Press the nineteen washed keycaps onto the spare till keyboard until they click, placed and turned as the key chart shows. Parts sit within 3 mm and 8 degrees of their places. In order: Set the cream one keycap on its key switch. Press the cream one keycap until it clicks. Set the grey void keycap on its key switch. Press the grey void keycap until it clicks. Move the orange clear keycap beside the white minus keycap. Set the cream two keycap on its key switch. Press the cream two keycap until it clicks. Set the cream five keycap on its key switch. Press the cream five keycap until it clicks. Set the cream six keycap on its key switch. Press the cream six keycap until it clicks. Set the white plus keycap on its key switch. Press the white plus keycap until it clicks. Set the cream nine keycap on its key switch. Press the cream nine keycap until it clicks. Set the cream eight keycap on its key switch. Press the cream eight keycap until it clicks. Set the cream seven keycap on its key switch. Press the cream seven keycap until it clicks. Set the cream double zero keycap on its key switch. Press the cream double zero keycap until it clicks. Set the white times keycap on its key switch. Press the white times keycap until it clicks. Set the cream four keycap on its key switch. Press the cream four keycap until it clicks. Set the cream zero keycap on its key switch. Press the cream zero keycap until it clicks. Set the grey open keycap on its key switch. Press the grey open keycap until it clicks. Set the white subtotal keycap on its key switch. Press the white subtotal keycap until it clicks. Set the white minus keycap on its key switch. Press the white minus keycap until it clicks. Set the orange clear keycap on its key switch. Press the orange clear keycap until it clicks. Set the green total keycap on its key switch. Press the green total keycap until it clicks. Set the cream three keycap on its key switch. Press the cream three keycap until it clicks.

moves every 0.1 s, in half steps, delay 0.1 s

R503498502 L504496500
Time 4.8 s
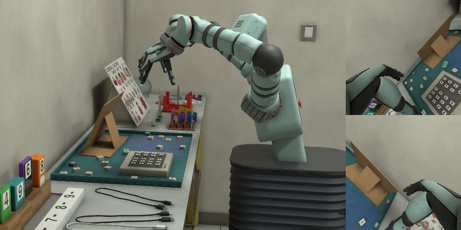C513 R483587813500600500402500517081t513490603i518589604m503590605e544552874 L491581710500600500599500483081t513510603i518411604m503410605e572555663

B499503501
B498512502
L504498498 B496525504
R502494489 B494537507
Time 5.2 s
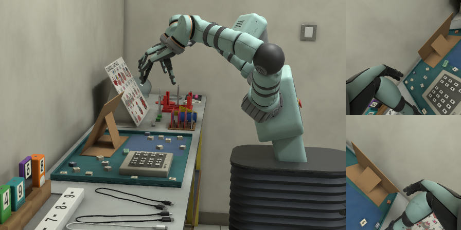C513 R483587809500600499401500517081t513490603i518589604m503590605e543552868 L491581707500600499599500483081t513510603i518411604m503410605e573555658

B492546509
B490554511
B489560512
B488562512
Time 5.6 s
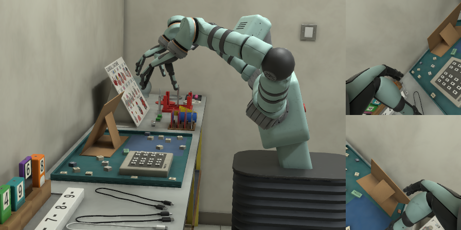C513 R482587783500600500401500514081t513490603i518589604m503590605e541551849 L493581681500600500599500486081t513510603i518411604m503410605e575555640

B489562512
B489560511
B490555510
B492548509
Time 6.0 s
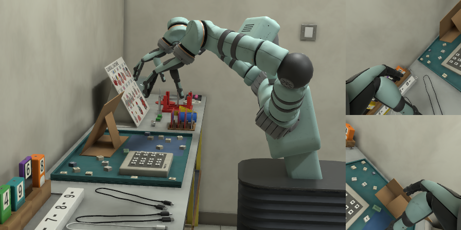C513 R482587747500600501401500510081t513490603i518589604m503590605e539552813 L497582646500600501599500490081t513510603i518411604m503410605e582555605

B493538508
B495527506
B497515503
hold
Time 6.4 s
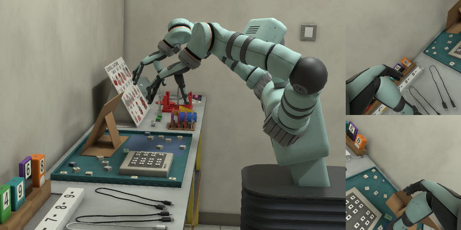C513 R483586733500600500400500509081t513490603i518589604m503590605e538552801 L500581631500600501600500492081t513510603i518411604m503410605e585555593

hold
hold
hold
hold
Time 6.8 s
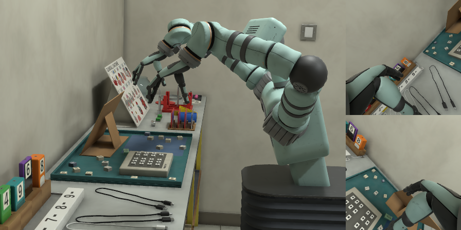C513 R483587734500600500400500509081t513490603i518589604m503590605e538552799 L500581633500600500600500492081t513510603i518411604m503410605e585555592

hold
hold
hold
hold
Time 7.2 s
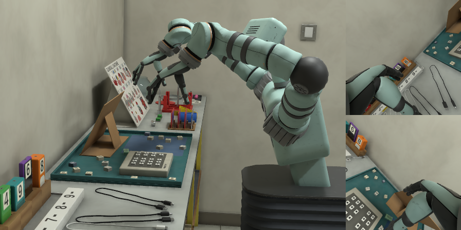C513 R483586733500600500400500508081t513490603i518589604m503590605e538552799 L500581631500600500600500492081t513510603i518411604m503410605e585555592

R504498500498500499500
R506500494494500498500
R511502490487502494500e500504504
R516506486479504489500e501502506
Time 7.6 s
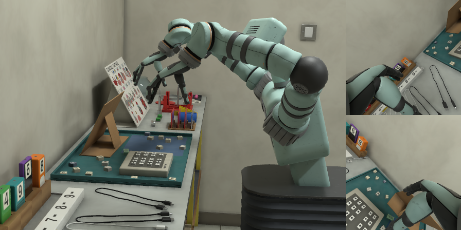C513 R484587732502600497400502509081t513490603i518589604m503590605e538552799 L500581632500600500600500492081t513510603i518411604m503410605e585555592

R519508481469506485500e503504511
R523506474462510481500e503506514
R530502467454514476500e504508517
R536498461445518470500e506508520
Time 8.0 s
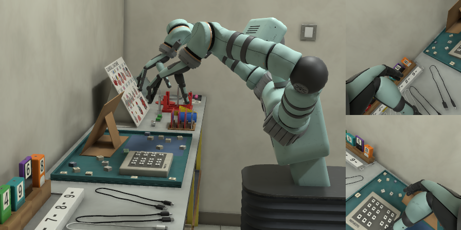C513 R488589726513595472402517513081t513490603i518589604m503590605e539552801 L500581632500600500600500492081t513510603i518411604m503410605e585555592

R538488458438522463500e508510524
R539474456432528455500e510510525
R538462455425534446500e510512525
R530444460421542438500e512512529
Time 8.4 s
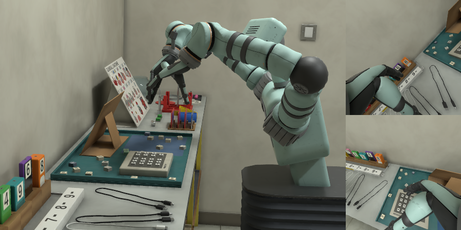C513 R497585714528564429416552514081t513490603i518589604m503590605e541554806 L500581632500600500600500492081t513510603i518411604m503410605e585555592

R519430470417548429500e514512530
R505418482414552420500e514514530
R487412499411556409500e515518533
R466414521409560400500e517518532
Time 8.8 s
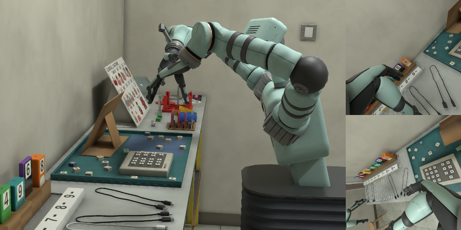C513 R498567707511495401460591491081t513490603i518589604m503590605e545556813 L500581632500600500600500492081t513510603i518411604m503410605e585555592

R447422542408562395500e520516532
R433438564408562390500e520518532
R425460585408560388500e522518533
R423490600407560385500
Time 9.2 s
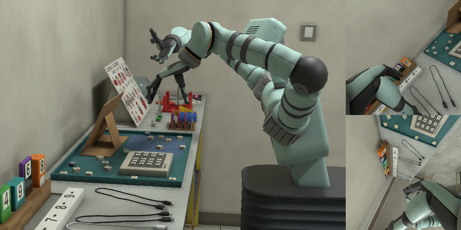C513 R483551719443453433515574435081t513490603i518589604m503590605e550558820 L500581632500600500600500492081t513510603i518411604m503410605e585555592

R428518611409562386500
R442546615409562389500
R459570614413562394500
R480586608417562398500
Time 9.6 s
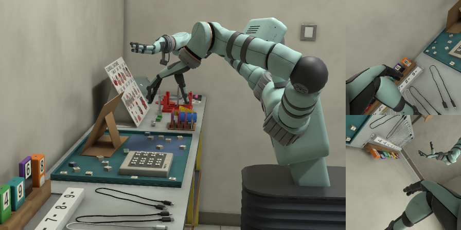C513 R467559745400499493507498400081t513490603i518589604m503590605e556561826 L500581632500600500600500492081t513510603i518411604m503410605e585555592

R500594597423562404500
R519598585432560412500e519516519
R536596575440560419500e517518518
R546588562447556426500
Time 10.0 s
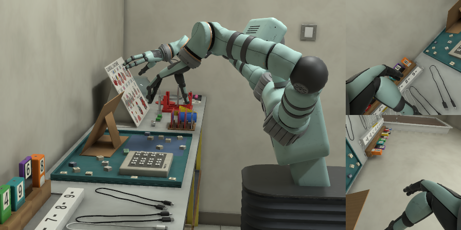C513 R469583766428567516448461424081t513490603i518589604m503590605e561564831 L500581632500600500600500492081t513510603i518411604m503410605e585555592

R552578552457552433500
R557566541466548441500
R555552532473542450500
R549540524478534456500e506508506
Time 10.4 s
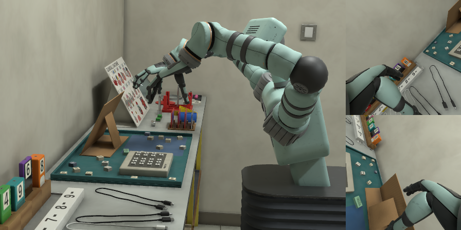C513 R481601776473596509410478463081t513490603i518589604m503590605e566566834 L500581632500600500600500492081t513510603i518411604m503410605e585555592

R543530518485528464500e500512504
R535522512490522475500e502506504
R524512508493514484500
R514504504496506491500
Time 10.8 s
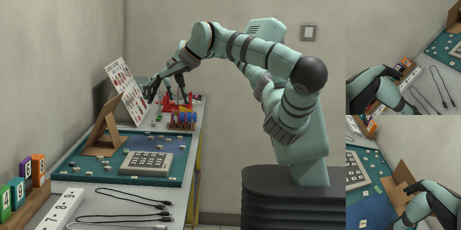C513 R490608780497600501401497483081t513490603i518589604m503590605e568567835 L500581632500600500600500492081t513510603i518411604m503410605e585555592

hold
hold
hold
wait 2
R504494500
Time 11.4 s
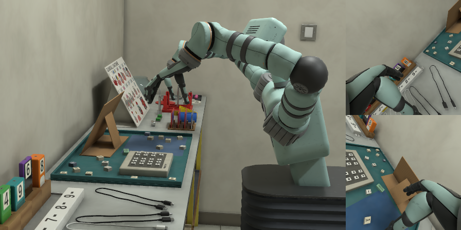C513 R491608780500600500401500484081t513490603i518589604m503590605e569567836 L500581632500600500600500492081t513510603i518411604m503410605e585555592

hold
hold
R503502499500506500500t500501500i500499500m500499500
R503506499500512500500t500506501i500494501m500493500
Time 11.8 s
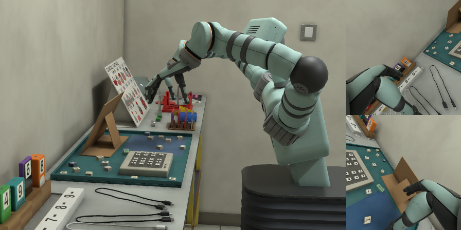C513 R492608780500600500401500485081t513490603i518589604m503590605e569567836 L500581632500600500600500492081t513510603i518411604m503410605e585555592

R502514501500520500500t500511501i500488501m500488500
R502526501500528500500t500515501i500486501m500488500
R503538499500540500500t500513500i500488500m500488500
R503546499500548500500t500512500i500489500m500488500
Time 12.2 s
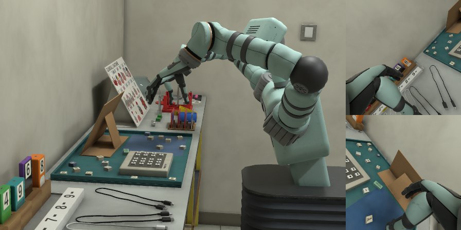C513 R492614780500600500400500508059t513504605i518574606m503576605e566567834 L500581632500600500600500492081t513510603i518411604m503410605e585555592

R501554498500554500500t500511500i500489500m500488500
R501556498500556500500t500506500i500495500m500495500
R503556499500550500500t500505500i500495500m500495500
R502558501500542500500t500504499i500496499m500498499
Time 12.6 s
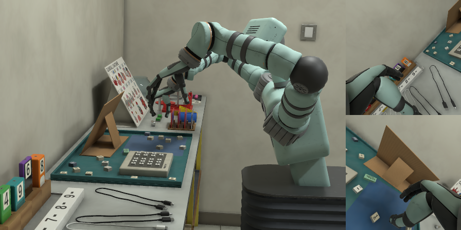C513 R492625780500600500409500542041t513513605i518565606m503567605e558567831 L500581632500600500600500492081t513510603i518411604m503410605e585555592

R502558501500532500500t501522495i500484497m500492498
R503556499500524500500t500503500i500497500m500499500
R504556500t500497501i500503501m500500501e470518484
R502554501e479516492
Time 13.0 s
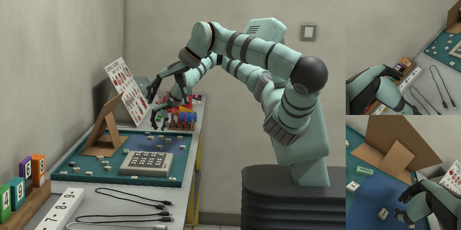C513 R492641780501600500421501561027t513521604i518558605m503563605e548570825 L500581632500600500600500492081t513510603i518411604m503410605e585555592

R502546501499500502500e481524493
R502536501i500502500
R503526499
R503516499t500499500
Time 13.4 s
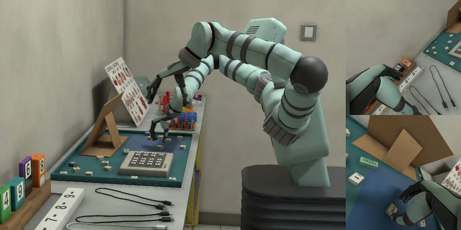C513 R492649780500600500421500561034t513516605i518563606m503563605e546574825 L500581632500600500600500492081t513510603i518411604m503410605e585555592

R503508502
R502500501
hold
hold
R503506499500502500500t500503500i500496500m500497500
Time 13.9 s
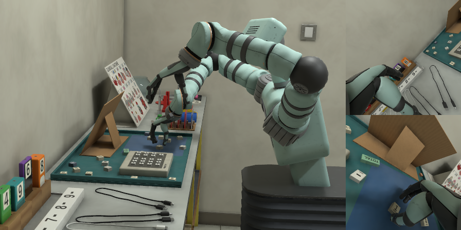C513 R492651780500600500421500561035t513516605i518563606m503563605e545575825 L500581632500600500600500492081t513510603i518411604m503410605e585555592

R501516498t500509500i500491500m500491500
R501516498t500505500i500495500m500496500
R503512499t500506499i500496499m500498499
Rt500501500i500497500m500497500
